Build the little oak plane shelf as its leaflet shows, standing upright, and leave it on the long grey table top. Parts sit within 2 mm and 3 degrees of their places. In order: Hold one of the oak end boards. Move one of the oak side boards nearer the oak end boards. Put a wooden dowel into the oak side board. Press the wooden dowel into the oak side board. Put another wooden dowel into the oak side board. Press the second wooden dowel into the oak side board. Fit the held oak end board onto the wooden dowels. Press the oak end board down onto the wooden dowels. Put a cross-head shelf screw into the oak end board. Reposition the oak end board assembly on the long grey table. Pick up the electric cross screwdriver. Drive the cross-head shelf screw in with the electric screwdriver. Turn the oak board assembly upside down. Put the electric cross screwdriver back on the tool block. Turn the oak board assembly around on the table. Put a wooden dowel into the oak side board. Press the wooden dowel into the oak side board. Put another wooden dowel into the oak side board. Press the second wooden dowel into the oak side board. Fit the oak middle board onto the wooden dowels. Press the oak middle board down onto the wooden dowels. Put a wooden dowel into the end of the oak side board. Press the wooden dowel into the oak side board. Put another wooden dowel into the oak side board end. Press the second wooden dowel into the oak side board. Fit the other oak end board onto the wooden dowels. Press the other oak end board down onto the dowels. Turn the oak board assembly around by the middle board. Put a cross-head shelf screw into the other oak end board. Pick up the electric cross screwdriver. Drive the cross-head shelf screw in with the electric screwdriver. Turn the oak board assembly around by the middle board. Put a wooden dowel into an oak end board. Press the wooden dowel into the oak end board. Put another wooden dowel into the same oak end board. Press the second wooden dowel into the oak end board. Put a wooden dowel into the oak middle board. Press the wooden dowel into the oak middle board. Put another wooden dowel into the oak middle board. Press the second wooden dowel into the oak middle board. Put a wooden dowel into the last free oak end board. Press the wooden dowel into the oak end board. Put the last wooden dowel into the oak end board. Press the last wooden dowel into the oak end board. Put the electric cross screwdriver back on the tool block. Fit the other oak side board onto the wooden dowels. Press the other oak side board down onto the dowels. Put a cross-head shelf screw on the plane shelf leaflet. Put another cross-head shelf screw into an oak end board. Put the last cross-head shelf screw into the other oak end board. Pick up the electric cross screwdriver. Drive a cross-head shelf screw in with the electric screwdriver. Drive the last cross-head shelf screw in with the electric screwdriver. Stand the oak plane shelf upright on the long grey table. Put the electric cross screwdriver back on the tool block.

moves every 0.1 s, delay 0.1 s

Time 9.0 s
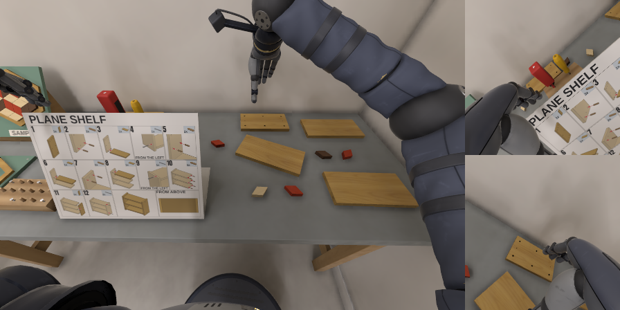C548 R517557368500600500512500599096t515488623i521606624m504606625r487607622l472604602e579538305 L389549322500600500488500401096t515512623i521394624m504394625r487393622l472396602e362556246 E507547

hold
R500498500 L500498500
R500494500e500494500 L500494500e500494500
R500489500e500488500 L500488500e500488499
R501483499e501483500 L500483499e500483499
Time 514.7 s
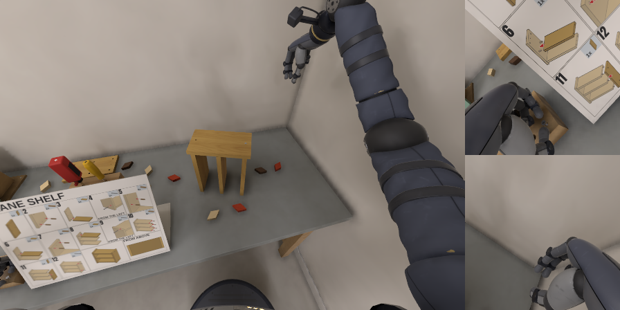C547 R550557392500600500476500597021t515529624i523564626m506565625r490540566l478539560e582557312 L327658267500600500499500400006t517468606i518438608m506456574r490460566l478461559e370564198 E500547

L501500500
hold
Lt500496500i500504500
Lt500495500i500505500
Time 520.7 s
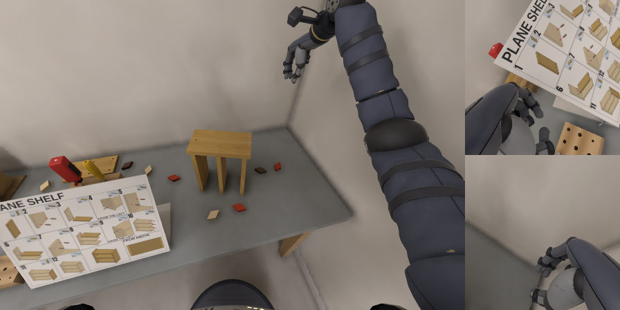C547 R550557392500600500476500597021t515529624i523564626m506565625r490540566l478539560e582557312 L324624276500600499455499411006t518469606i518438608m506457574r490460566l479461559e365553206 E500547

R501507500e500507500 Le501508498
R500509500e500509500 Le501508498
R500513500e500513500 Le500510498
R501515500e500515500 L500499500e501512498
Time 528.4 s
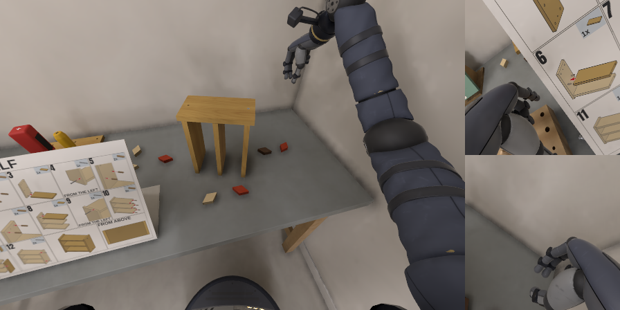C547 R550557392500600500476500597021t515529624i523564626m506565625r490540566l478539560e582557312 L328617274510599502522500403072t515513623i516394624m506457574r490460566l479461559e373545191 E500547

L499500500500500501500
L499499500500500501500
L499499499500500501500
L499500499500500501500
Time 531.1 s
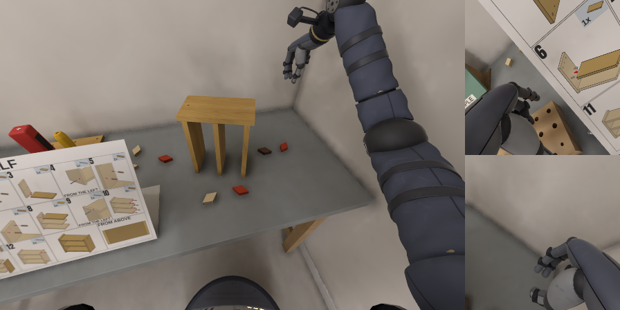C547 R550557392500600500476500597021t515529624i523564626m506565625r490540566l478539560e582557312 L325617274501600500522500402072t515513623i516394624m506457574r490460566l479461559e373543191 E500547

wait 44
L500507499
L500515499
L500517500
L500516500
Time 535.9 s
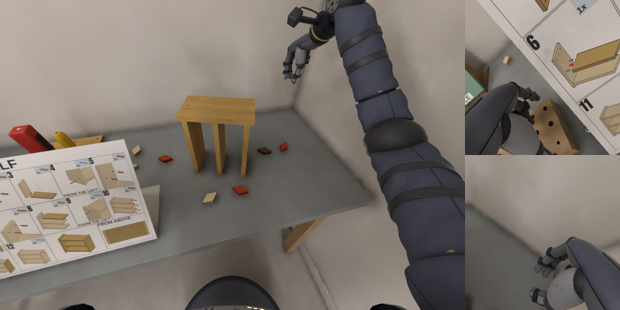C547 R550557392500600500476500597021t515529624i523564626m506565625r490540566l478539560e582557312 L324621273501600500522500402072t515513623i516394624m506457574r490460566l479461559e373544192 E500547

L500509501
hold
L501500499
hold
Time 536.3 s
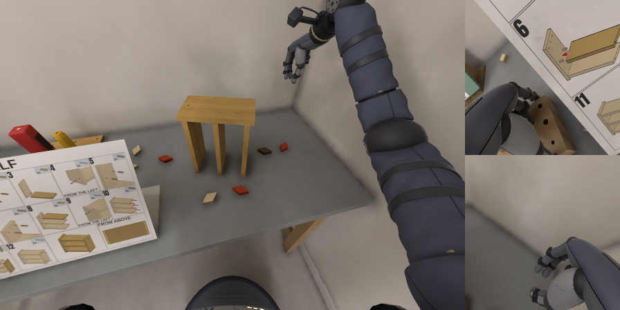C547 R550557392500600500476500597021t515529624i523564626m506565625r490540566l478539560e582557312 L324625274501600500522500402072t515513623i516394624m506457574r490460566l479461559e372546193 E500547

hold
Lt500495502i500508502
Lt500493502i500510502
Lt500494501i500509501
Lt500498501i500503501
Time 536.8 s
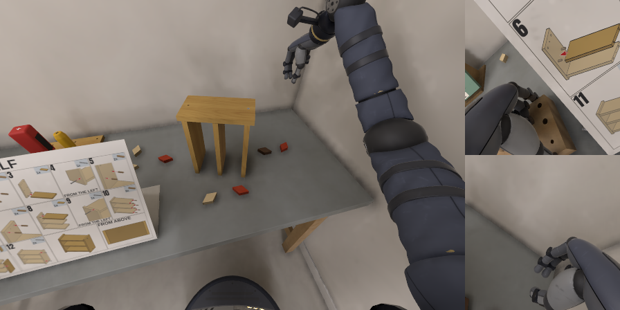C547 R550557392500600500476500597021t515529624i523564626m506565625r490540566l478539560e582557312 L325625274501600500522500402065t515509624i516400625m506457574r490460566l479461559e372546192 E500547

Lt500493502i500507502m500500499r500500499l500500499
Lt500487503i500513503m500500497r500500497l501500497
L500500500t500484503i500516502
Lm500500497r500500497l501499497
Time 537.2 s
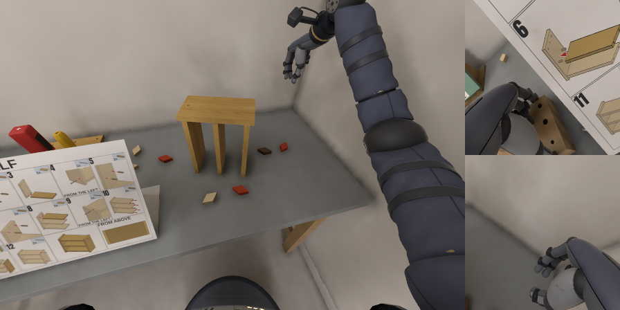C547 R550557392500600500476500597021t515529624i523564626m506565625r490540566l478539560e582557312 L324625274501600500522500402063t515507624i515401626m506457573r490460564l479461558e372546193 E500547

Lm500500497r500500497l501500497
Lm500500497l500500498
Lm500500497r500500497l500500498
hold
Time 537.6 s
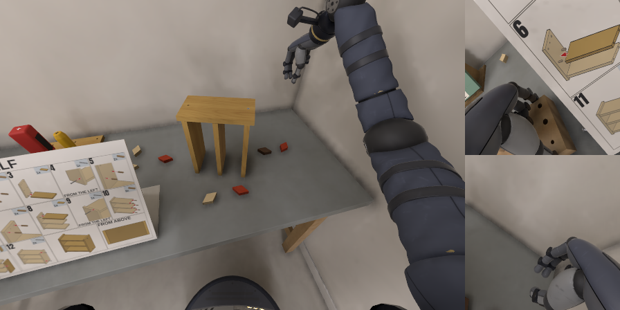C547 R550557392500600500476500597021t515529624i523564626m506565625r490540566l478539560e582557312 L324625274501600500522500402062t515506625i515403625m506456569r491460561l479461555e372546193 E500547

L495500499m500500497r499499497l500499498
L490500497
L488501496m500500497
L488501497r500499499l500499499
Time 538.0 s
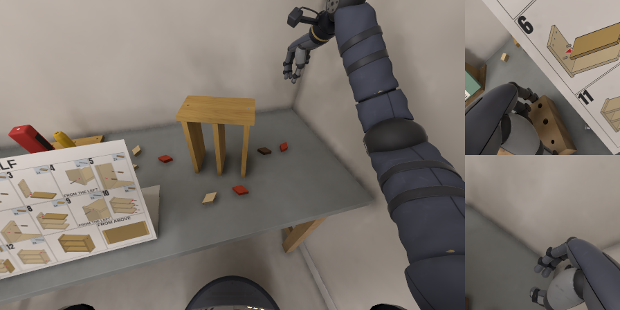C547 R550557392500600500476500597021t515529624i523564626m506565625r490540566l478539560e582557312 L322624273501600500522500402061t515506625i515403625m507456566r490459558l479460552e372547193 E500547

L487500497
L488500497m500499499r500499499l500499499
L492501498
hold
